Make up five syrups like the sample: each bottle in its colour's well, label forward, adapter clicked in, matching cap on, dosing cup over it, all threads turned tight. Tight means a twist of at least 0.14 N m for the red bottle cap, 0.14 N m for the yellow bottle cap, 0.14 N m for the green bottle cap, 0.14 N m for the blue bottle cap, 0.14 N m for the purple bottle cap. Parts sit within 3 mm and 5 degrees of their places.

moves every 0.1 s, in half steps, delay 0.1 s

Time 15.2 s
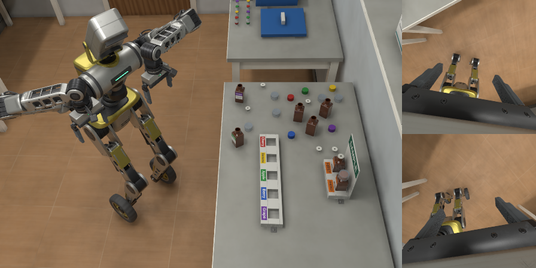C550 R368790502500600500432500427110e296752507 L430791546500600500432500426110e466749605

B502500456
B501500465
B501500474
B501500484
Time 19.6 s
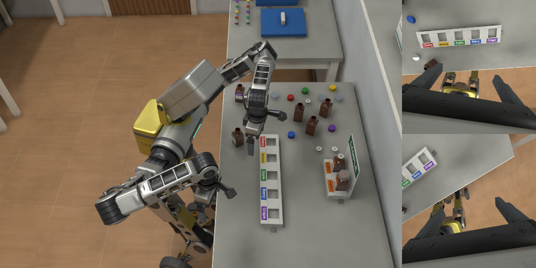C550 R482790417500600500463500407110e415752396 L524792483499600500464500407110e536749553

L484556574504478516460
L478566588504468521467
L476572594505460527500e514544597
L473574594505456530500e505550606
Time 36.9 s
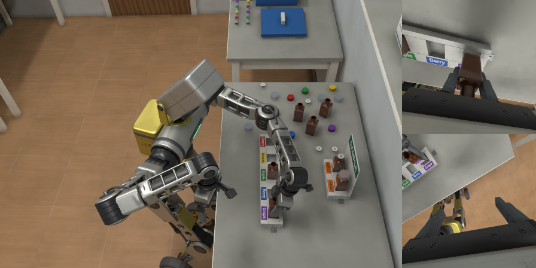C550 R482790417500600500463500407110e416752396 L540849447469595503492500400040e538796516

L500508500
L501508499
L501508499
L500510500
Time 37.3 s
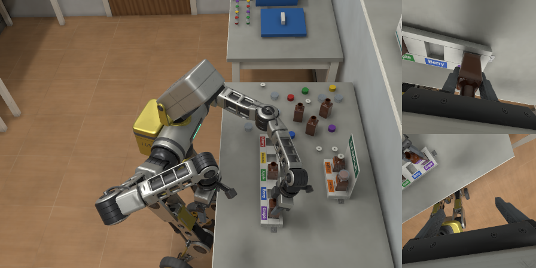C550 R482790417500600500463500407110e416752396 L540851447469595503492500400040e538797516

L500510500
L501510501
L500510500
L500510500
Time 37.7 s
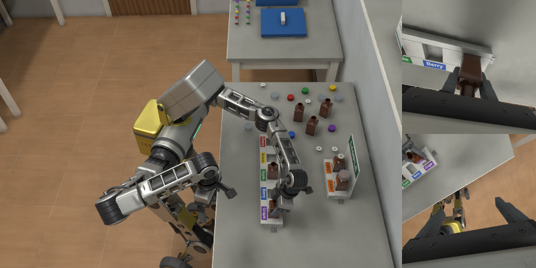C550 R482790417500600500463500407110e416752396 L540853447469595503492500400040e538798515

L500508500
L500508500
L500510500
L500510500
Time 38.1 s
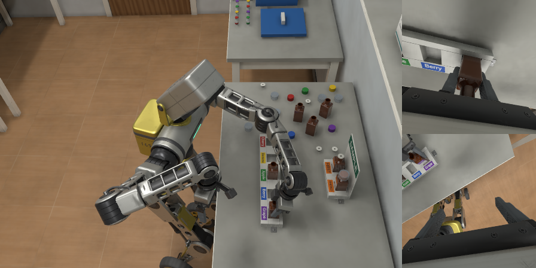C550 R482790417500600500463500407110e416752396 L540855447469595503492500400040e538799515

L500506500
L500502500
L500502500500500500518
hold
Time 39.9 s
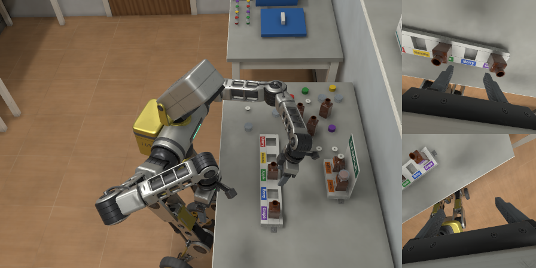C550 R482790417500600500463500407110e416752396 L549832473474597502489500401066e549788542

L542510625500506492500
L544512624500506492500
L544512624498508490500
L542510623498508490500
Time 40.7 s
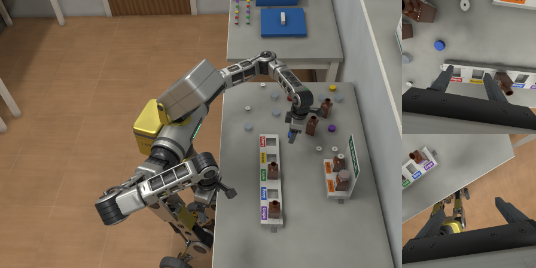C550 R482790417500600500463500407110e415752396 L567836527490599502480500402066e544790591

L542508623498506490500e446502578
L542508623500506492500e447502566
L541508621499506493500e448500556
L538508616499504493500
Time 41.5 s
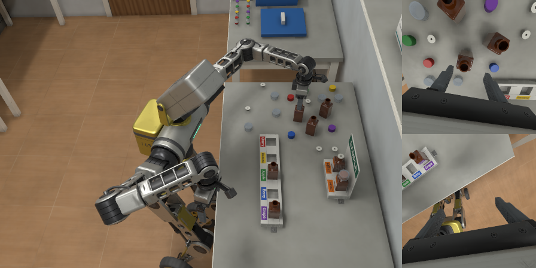C550 R482790417500600500463500407110e416752396 L584839575500600499473499404066e524792615

L500500500
hold
hold
hold
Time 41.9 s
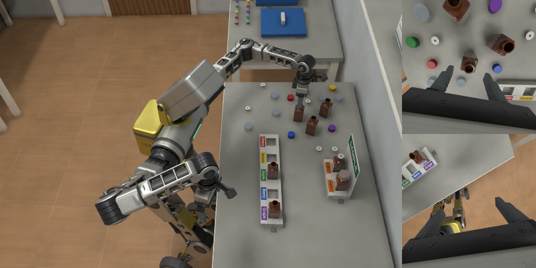C550 R482790417500600500463500407110e416752396 L584839575500600500473500404066e524792615

hold
L501524499
L503548500
L501564501
L500568500
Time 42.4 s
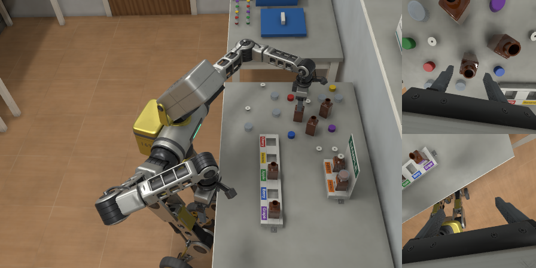C550 R482790417500600500463500407110e416752396 L584847575500600500473500404066e524794615

L499564499
L500552500
L500530500
L500510500
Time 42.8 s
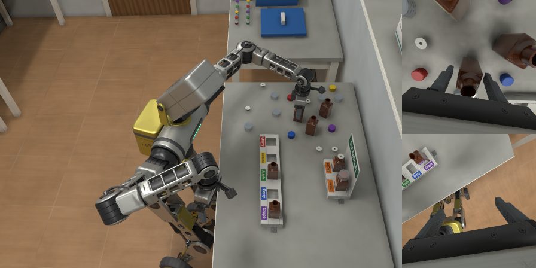C550 R482790417500600500463500407110e416752396 L584858575500600500473500404066e524796615

hold
L500498500500500500460
L500498500500500500460
L500500500500500500460
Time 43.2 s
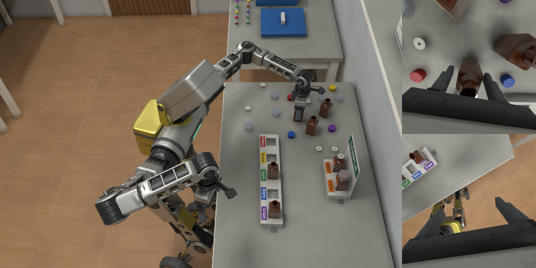C550 R482790417500600500463500407110e416752396 L584858575500600500473500404041e524796615

L500500500500500500460
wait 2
L496476487500496500500
L488452469500492500500
L477444435500482500500
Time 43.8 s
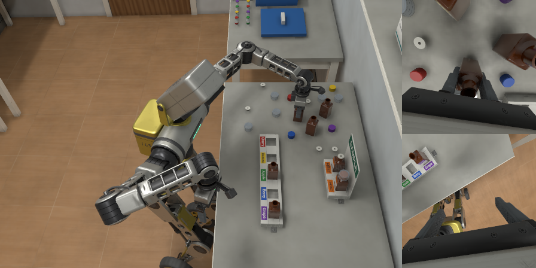C550 R483790418500600500463500407110e416752396 L583855573500600500475500403040e525796615

L465448407500470500500
L456456390500460500500e536488469
L455460386500454500500e538484459
L455464386500450500500e546482447
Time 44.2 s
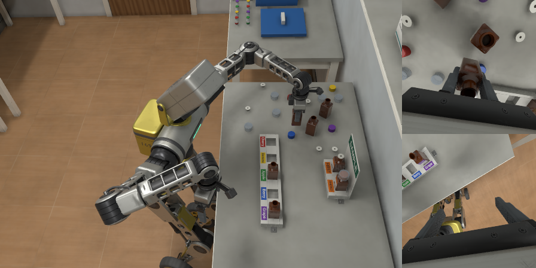C550 R482790417500600500463500407110e416752396 L577846556500600500494500400040e529794611

L455464386500446500500
L455464386499444501500
L455464386499442501500
L455464386500438500500
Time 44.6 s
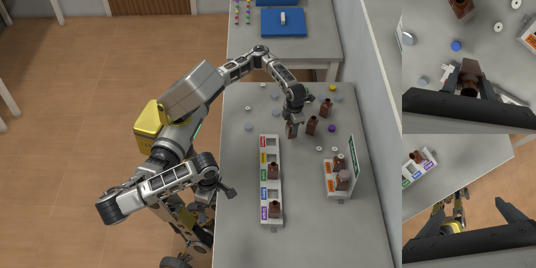C550 R482790417500600500463500407110e416752396 L566837529500600500537500407040e542790593

L456464384500438500500
L456464384499438499500
L455466386499440499500
L455468386500442500500e516470392
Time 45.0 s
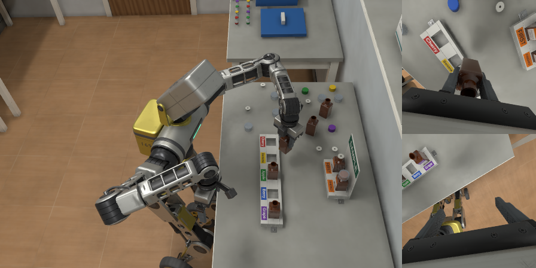C550 R482790417500600500463500407110e416752396 L556829504500600501574500432040e549785572

L455476386499444501500e506468391
L456502387499446499500
L459534396499450499500
L469572420500456500500
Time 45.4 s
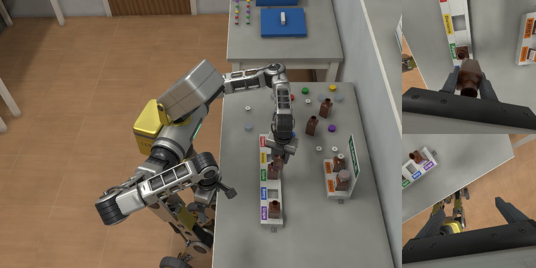C550 R482790417500600500463500407110e416752396 L546827480500600501594500467040e550781548

L481598448497464500500
L490594476497474500500
L497572494499484499500
L500540500500492500500
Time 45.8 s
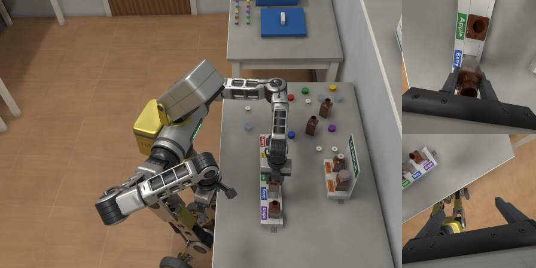C550 R483790417500600500463500407110e416752396 L542846470500600500600500490040e549790541

hold
hold
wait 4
L500502500
L500506500
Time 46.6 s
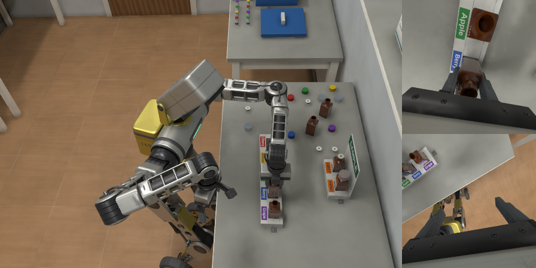C550 R482790417500600500463500407110e416752396 L542849470500600500600500492040e549791541

L500508500
L500508500
L500510500
L500510500
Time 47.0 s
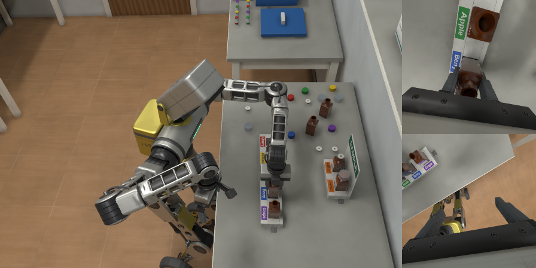C550 R482790417500600500463500407110e416752396 L543851470500600500600500492040e549792541

L500508500
L500508500
L500510500
L500510500
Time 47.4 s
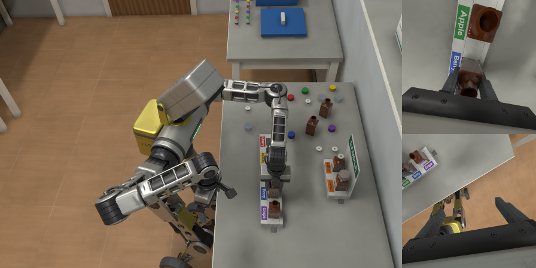C550 R482790417500600500463500407110e416752396 L543853470500600500600500492040e549793541

L500508500
L500508500
L500508500
L500510500
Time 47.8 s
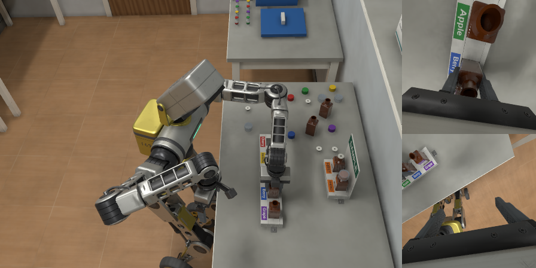C550 R482790417500600500463500407110e416752396 L543855470500600500600500492040e549794541

L500508500
hold
L500502500500500500518
hold
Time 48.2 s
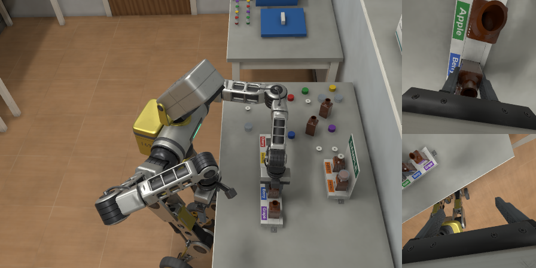C550 R482790417500600500463500407110e416752396 L543856470500600500600500492040e549795541

hold
hold
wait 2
L500472500
L501442501
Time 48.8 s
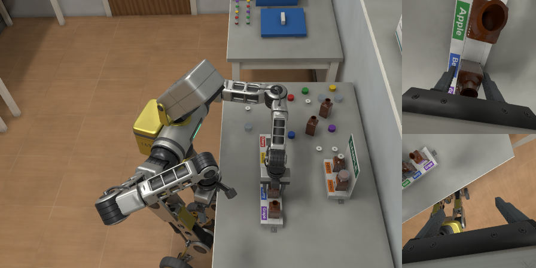C550 R482790417500600500463500407110e416752396 L543856470500600500600500492058e549795541

L507418513
L517412528500502500500
L537432559500508500500
L553464586500512500508
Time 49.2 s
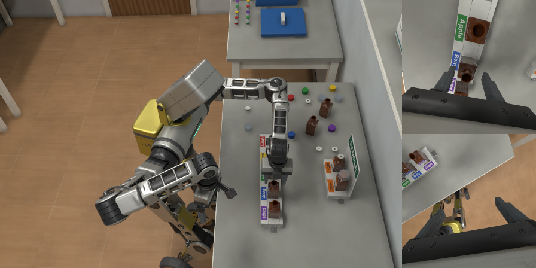C550 R482790417500600500463500407110e416752396 L545839474500600500600500491058e550786548

L562488600500516500500
L563498601500518500500
L563502601501520501500
L565504603503520500500
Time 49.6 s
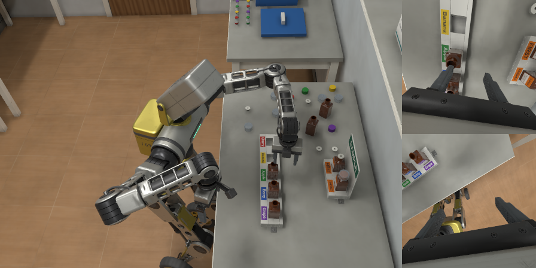C550 R482790417500600500463500407110e416752396 L559836495500600499598500479066e550787569

L565504603501522499500e481502582
L563504601500522500500e477500578
L565504600500522500500
L563504601500522500500
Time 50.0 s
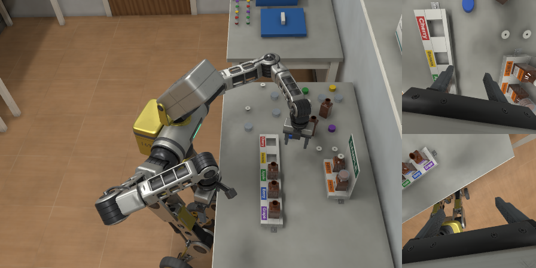C550 R482790417500600500463500407110e415752396 L572837517500600500593500464066e546788586

L563504601500522500500
L563504601501520499500
L563504598501518499500
L559504594500514500500
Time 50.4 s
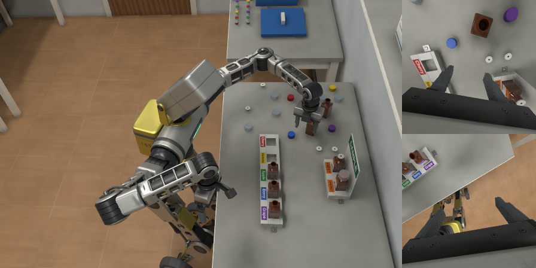C550 R482790417500600500463500407110e415752396 L584838536500600500587500451066e542789594

L547502577500510500500
L533502555501508499500
L519500527
hold
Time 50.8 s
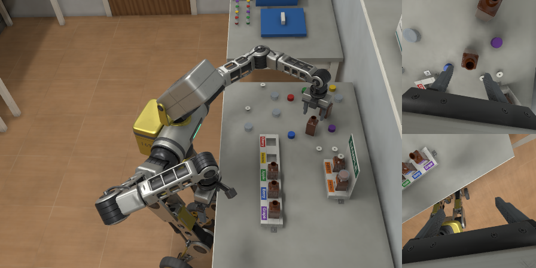C550 R482790417500600500463500407110e416752396 L595839554500600500583500444066e539790599

hold
hold
hold
hold
hold
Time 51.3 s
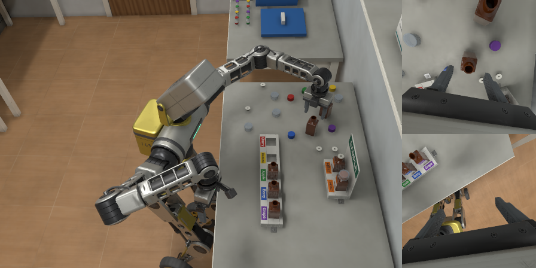C550 R482790417500600500463500407110e416752396 L596838554500600500583500444066e539790599

L500524500500498500500
L500548500
L500566503501498501500
L500570500e500516500
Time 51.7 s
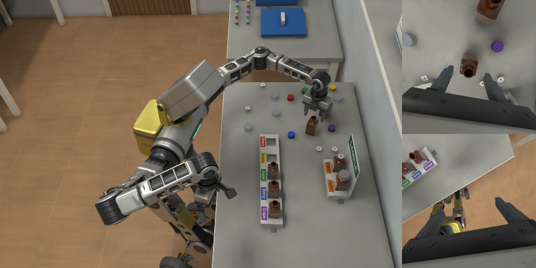C550 R482790417500600500463500407110e416752396 L596847554500600500583500445066e539793599

L500566500500498500500e501512499
L500552500
L500530500
hold
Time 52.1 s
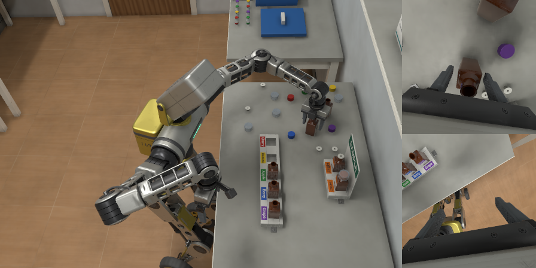C550 R482790417500600500463500407110e416752396 L596858554500600500584500445066e539796598

hold
L500498500500500500460
L500498500500500500460
L500500500500500500460
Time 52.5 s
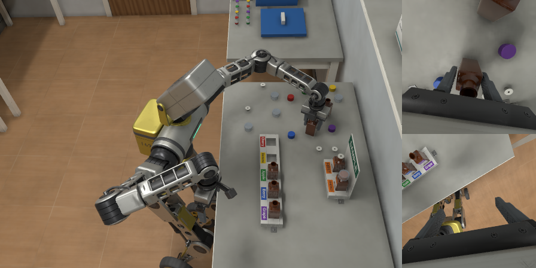C550 R482790417500600500463500407110e416752396 L596858554500600500584500445041e539796598

L500500500500500500490
L500500500500500500490
L500500500500500500490
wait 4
L496476499
L486454494500496500500
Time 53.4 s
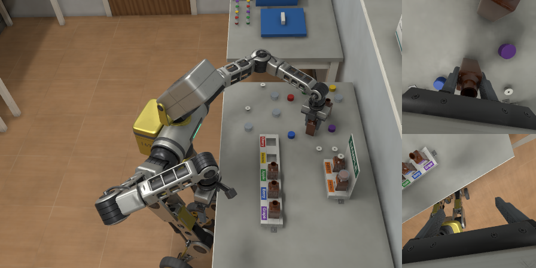C550 R482790417500600500463500407110e416752396 L596858554500600500584500445040e539796598

L456446485500486500500
L425456474500478500500
L405470466500472500500
L398482461499466501500
